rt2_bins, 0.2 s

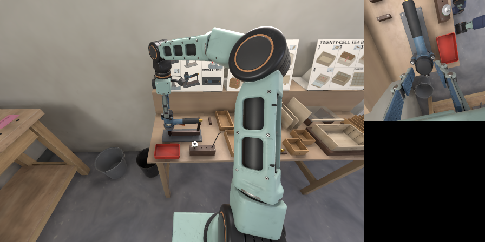R 526 222 1044, 0 0 -100, -100 -4 0, 56. Base. Camera 2 136 1472, 72 1 -70, 2 -100 0

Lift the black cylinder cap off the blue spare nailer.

0 128 128 127 128 128 128 152 128 128 128
